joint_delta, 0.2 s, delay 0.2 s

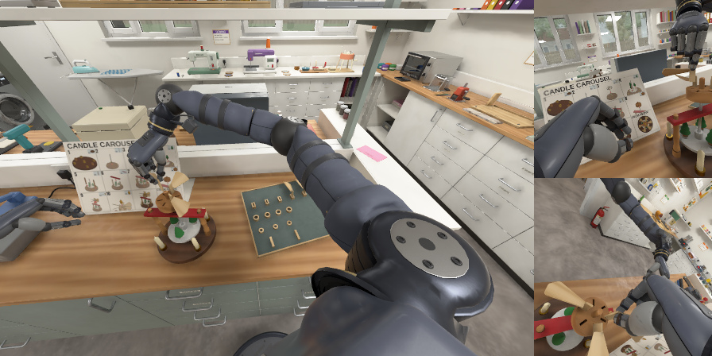R joints 86 27 -73 68 114 -78 -60, 603 -67 284, 6 8 -100, -14 99 7, 0, tips 15 41 125, 17 55 126, 7 45 63, -10 43 56, -22 42 51. L joints 65 33 -54 52 123 -61 -42, 686 153 211, -9 -62 -78, -69 60 -40, 5, tips 15 -37 125, 21 -57 126, 4 -57 126, -12 -57 122, -28 -60 109. Torso joints 781. Base. Head -41 43. Camera 113 -53 637, 55 -48 -68, -66 -75 0

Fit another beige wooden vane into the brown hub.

R487499499501493510494501t501511496i502489496m500499500r500500500l500500500 L500499500497500499499501t500501501i500500500m500500500r500500500l500501500 B500500500 E500500
